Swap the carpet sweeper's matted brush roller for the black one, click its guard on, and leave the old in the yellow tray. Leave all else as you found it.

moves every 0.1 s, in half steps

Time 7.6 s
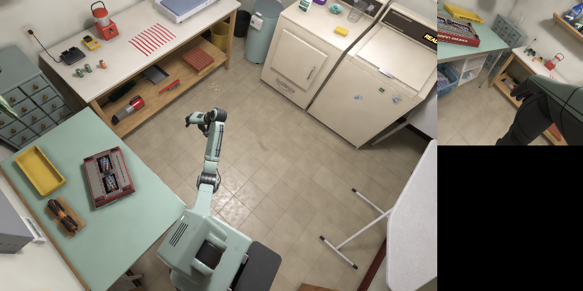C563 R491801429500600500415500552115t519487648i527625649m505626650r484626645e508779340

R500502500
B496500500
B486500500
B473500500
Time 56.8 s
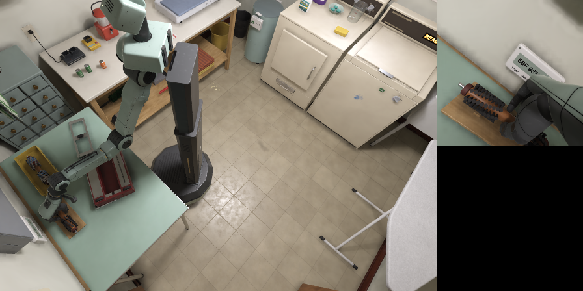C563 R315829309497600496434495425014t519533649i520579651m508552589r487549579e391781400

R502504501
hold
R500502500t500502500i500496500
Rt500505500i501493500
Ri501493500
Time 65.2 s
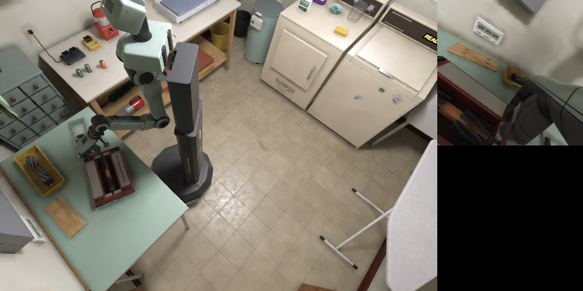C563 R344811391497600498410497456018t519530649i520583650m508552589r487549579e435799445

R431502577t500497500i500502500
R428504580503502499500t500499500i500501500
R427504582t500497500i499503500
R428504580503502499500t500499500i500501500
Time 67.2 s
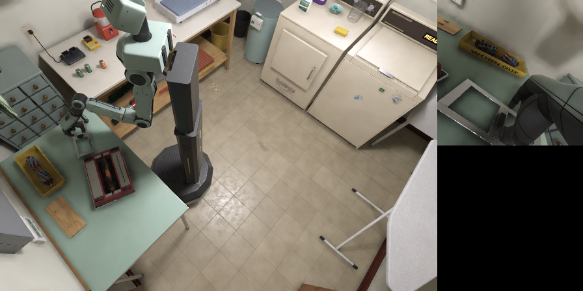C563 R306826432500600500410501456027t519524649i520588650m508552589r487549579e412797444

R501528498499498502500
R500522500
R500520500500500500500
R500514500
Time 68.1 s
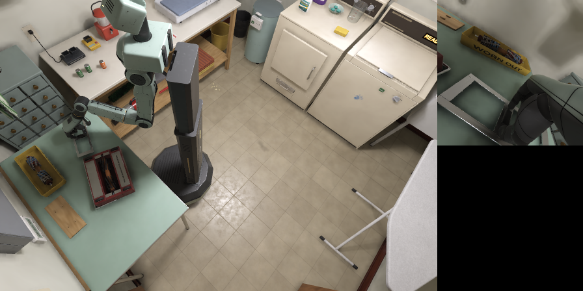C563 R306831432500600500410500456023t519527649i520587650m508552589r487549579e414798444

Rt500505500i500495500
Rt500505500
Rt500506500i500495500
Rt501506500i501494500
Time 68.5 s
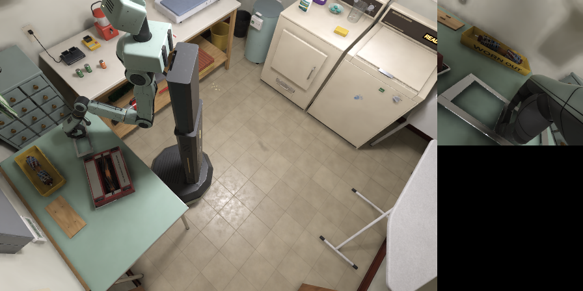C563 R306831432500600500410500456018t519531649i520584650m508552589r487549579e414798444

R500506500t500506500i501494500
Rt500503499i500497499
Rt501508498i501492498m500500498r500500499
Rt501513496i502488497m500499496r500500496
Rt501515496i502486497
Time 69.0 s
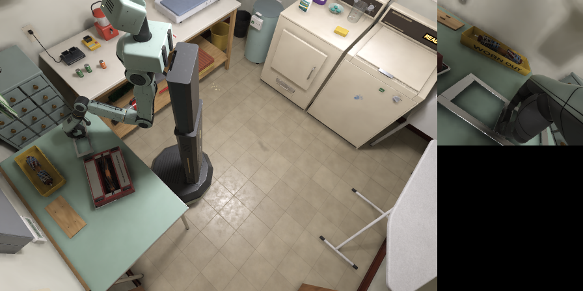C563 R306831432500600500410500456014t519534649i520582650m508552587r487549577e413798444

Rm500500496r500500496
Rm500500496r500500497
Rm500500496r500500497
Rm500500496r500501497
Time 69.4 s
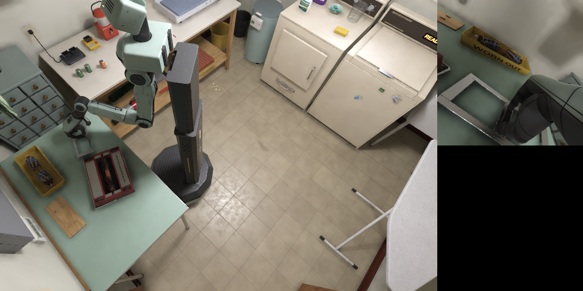C563 R306831432500600500410500456014t519534649i520582650m508552582r487549573e414798444

R500504500
R500490500m500500496r500501497
R500470500
R500438500m500501498r500501497
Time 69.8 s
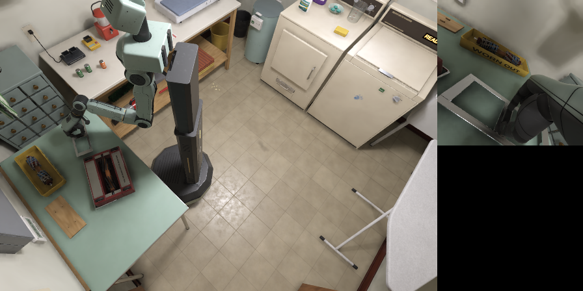C563 R306826432500600500410500456014t519534649i520582650m508552577r487550569e413798444

R501416498
R514410485m500502499r500501498
R529418467
R547448447
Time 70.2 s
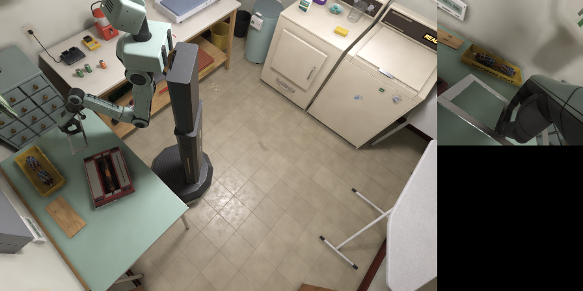C563 R310808427499600500410500456015t519534649i520582650m508554576r487551567e408797444

R562478431
R570494422
R570500422
R569502423
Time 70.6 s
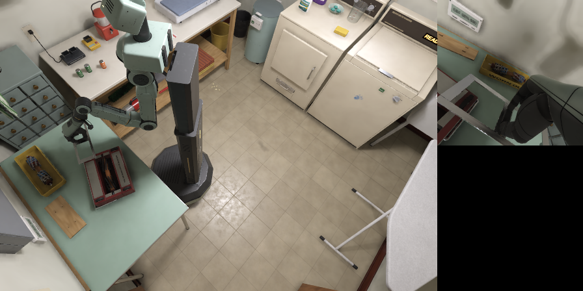C563 R326807410500600501410500456015t519534649i520582650m508554576r487551567e419799441

R568502422498502499500
R568500422
R569500423
R568502425
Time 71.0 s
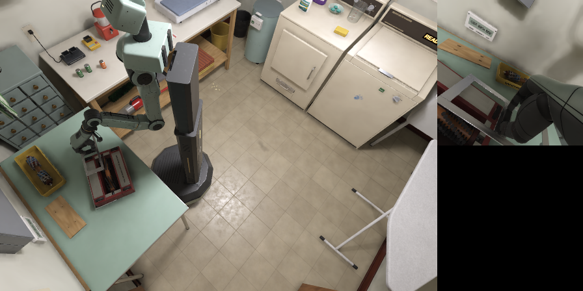C563 R341806393500600500410500457015t519534649i520582650m508554576r487551567e428799442

R568502425
R568500425
R565500426
R563504429
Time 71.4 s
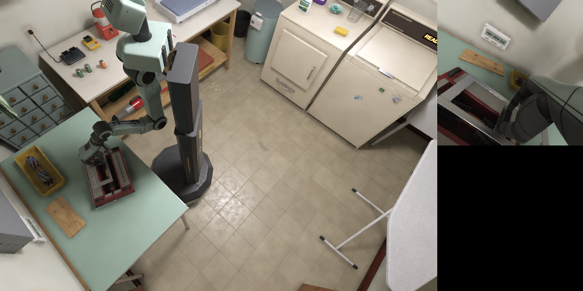C563 R356807376499600500410500457015t519534649i520582650m508554576r487551567e431799443

R561506432
R545516450
R522528474
R507526493
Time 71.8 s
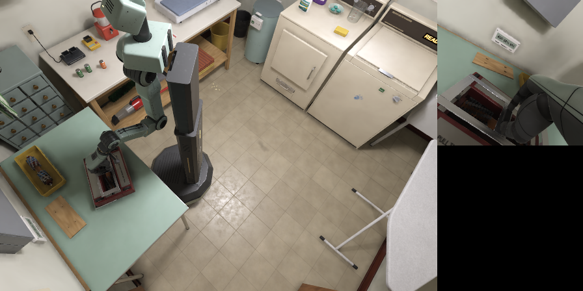C563 R364811367500600501410500457015t519534649i520582650m508554576r487551567e431799443

hold
hold
hold
R501516498500502500500
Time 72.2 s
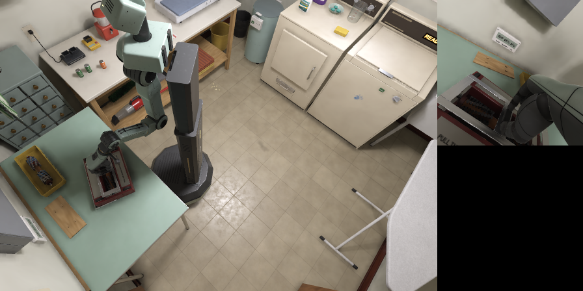C563 R364812367500600500410500457015t519534649i520582650m508554576r487551567e431799444

R503528499
R502528501
R502524501
R502522501498502499500
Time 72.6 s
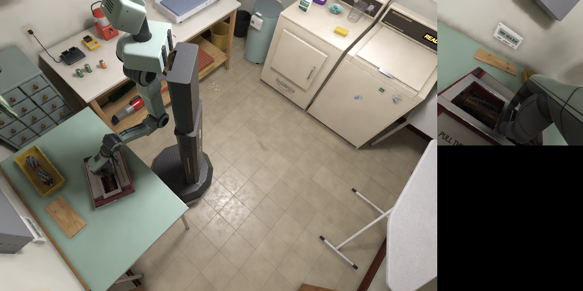C563 R365818367500600500409500458015t519534649i520582650m508554576r487551567e433799447

R500518500
R500510500499500502500
hold
Rt503513497
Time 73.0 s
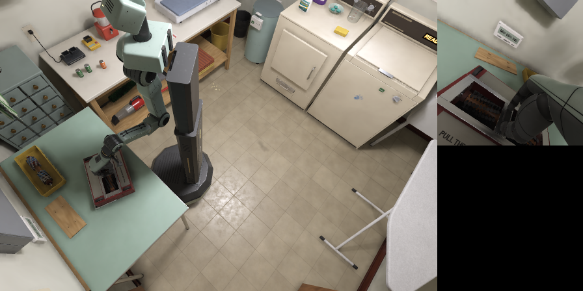C563 R365819367500600499409500458015t519534649i520582650m508554576r487551567e434799448

hold
R500502500
R500510500
R500518500
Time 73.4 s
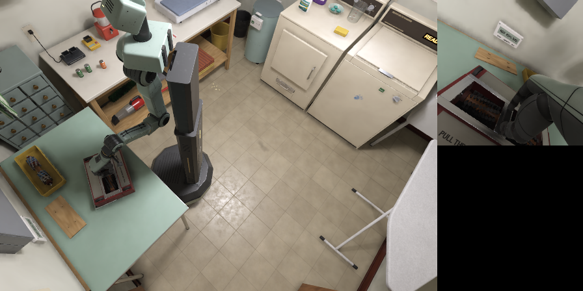C563 R365820367500600499409499458015t519534649i520581650m508554576r487551567e434799448

R500526500
R500534500
R500542500t501514497
R500548500
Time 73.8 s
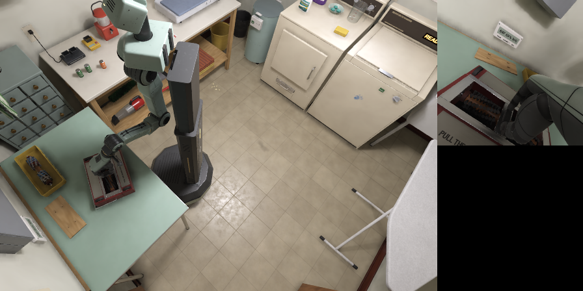C563 R365820367500600498409499458015t519533649i520581650m508554576r487551567e435799448

R501548498
hold
R501540498
R501532498
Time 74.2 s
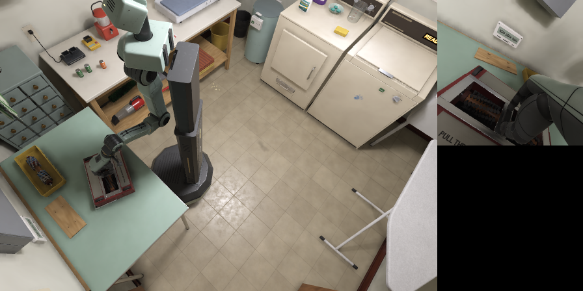C563 R365820367500600498409499458015t519533649i520581650m508554576r487551567e434799448

R501522498
R500514500
R500504500
R500498500
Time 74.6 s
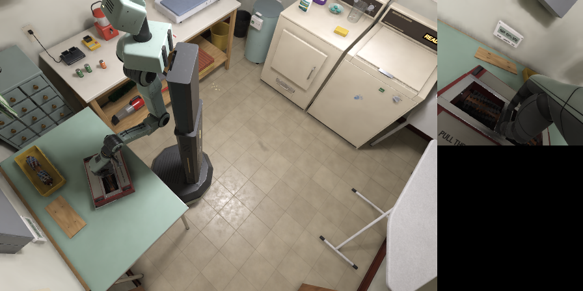C563 R365820367500600499409500458015t519533649i520581650m508554576r487551567e434799448

R501496498
hold
R500498500
hold
Rt501510498i501490498
Rt500504499i500497499
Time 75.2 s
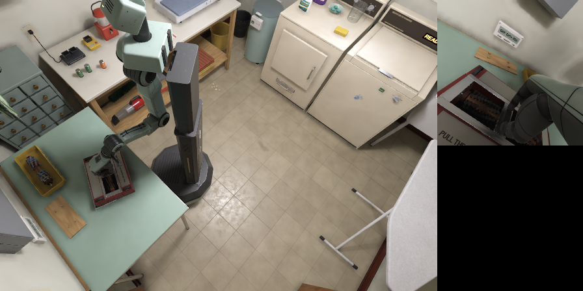C563 R365820367500600499409500458015t519533649i520581650m508554576r487551567e434799448

Rt500499500i500501500
R500500500
Ri500501500
Rt500499500i500501500
Rt500497500i499503500
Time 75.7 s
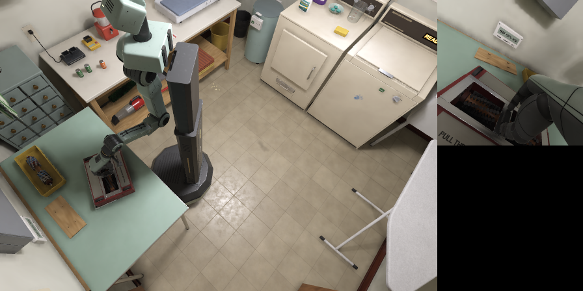C563 R365819367500600499409500458018t519531649i520583650m508554576r487551567e434799448

Rt500492500i499506500m500499504r500499504
Rt501492500i500506500m500499508r500498506
Ri500503500m500498509r500499506
Rt500499500m500500507r500499507
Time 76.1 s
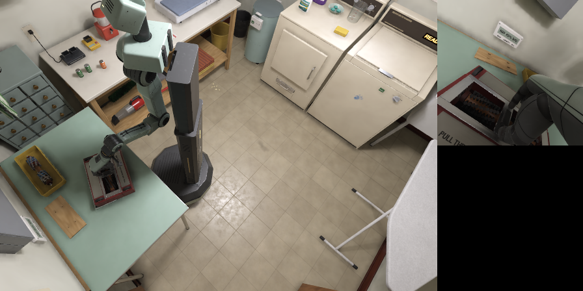C563 R365819367500600499409500458028t519523649i519589650m508552584r487550573e434799448

Rm499500505r500499506
R500500500i500499500r500499505
R500484500t500500499m500500502
R500464500
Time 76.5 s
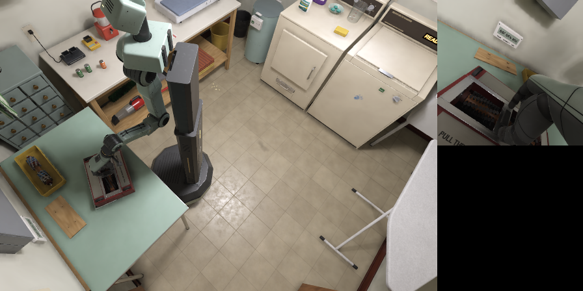C563 R365818367500600499409500458028t519524649i519589650m508552588r487549579e434799447

R500442500t500499500i500501500
R500426500
R500418500t500496500i500504499
R501422498t501499500i500500499
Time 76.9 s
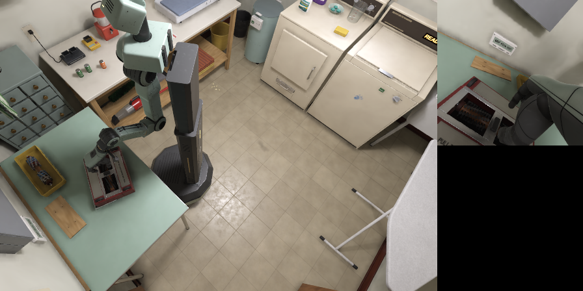C563 R365802367500600499409499458030t519522649i520591650m508552589r487549579e428799439

R501438498t501496500i500503500
R498460499t500494500i500506500
R499482502t500491500i500509500
R499496502t500491500i500509500
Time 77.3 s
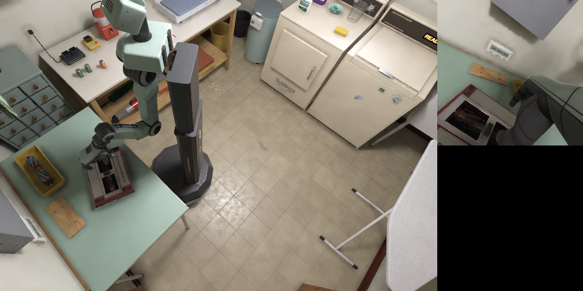C563 R365792367500600499409500458040t519516649i520597650m508552589r487549579e423798432

R500500500i500506500
hold
hold
Rt500499500
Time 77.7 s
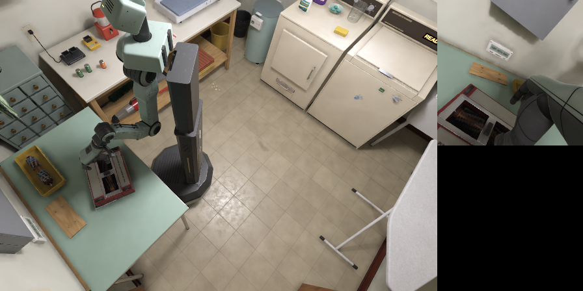C563 R365792367500600499409500458049t520510649i519603650m508552589r487549579e423798432

hold
hold
hold
hold
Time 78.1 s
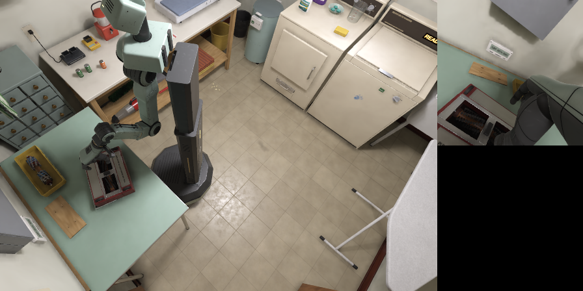C563 R365792367500600499409500458049t520509649i519603650m508552589r487549579e423798432

hold
hold
hold
hold
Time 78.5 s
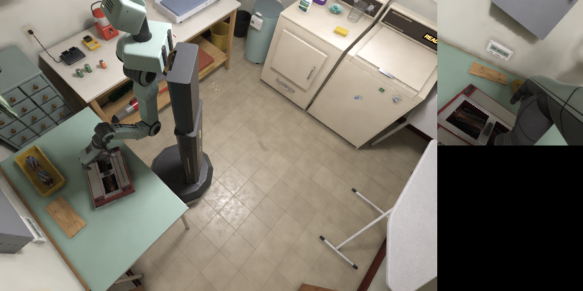C563 R365792367500600499409500458049t520509649i519603650m508552589r487549579e423798432

done
